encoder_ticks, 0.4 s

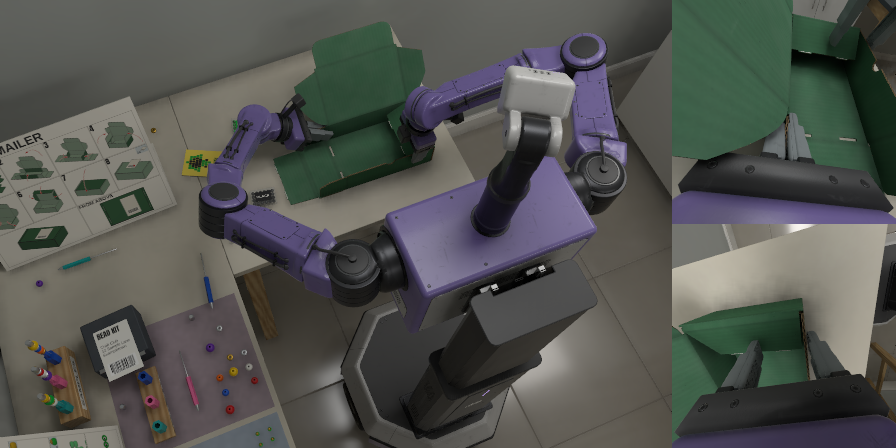R joints 90 32 75 116 -78 -90 23, 421 -60 864, 14 -1 -99, -99 0 -14, 62. L joints 82 43 67 76 -6 -60 95, 545 118 840, -6 -82 -57, -100 7 0, 7. Torso joints 747. Base. Camera -304 433 2321, 37 -15 -91, -37 -93 0
3070,2417,2896,3363,1156,1020,2307,62,2984,2539,2809,2909,1984,1368,3125,7,747,0,0,2048

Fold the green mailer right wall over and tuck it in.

3008,2501,2913,3374,1123,1025,1843,93,2984,2538,2809,2909,1984,1367,3127,0,746,0,0,2048
